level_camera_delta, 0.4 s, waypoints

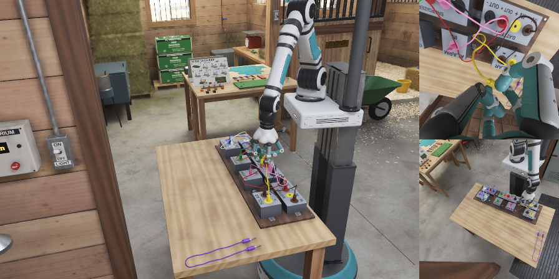R 200 664 1209, -7 100 1, -43 -2 -90, 30, tips 0 28 100, 26 -8 109, 13 16 149, -13 15 148, -26 -8 108. Base. Camera 891, -2 42 91, 100 5 0

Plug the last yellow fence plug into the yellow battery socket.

R533495494518470506485t500500500i500500500m495499498r504499499l500500500 B500500500
